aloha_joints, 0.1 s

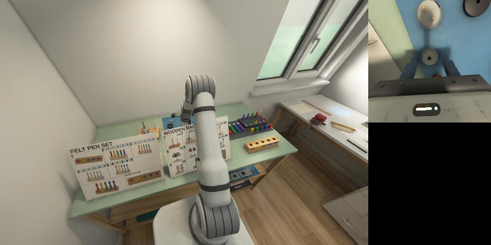R joints 10 45 97 13 38 -93, 628 -67 57, 3 13 -99, 96 -29 -1, 56. Torso joints 538. Base. Camera 3 124 755, 70 -23 -68, -31 -95 0
[0.169, 0.783, 1.689, 0.221, 0.670, -1.624, 0.51, 0.538, 0.000, 0.000, 0.000]

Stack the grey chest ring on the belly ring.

[0.173, 0.794, 1.689, 0.226, 0.659, -1.625, 0.51, 0.538, 0.000, 0.000, 0.000]
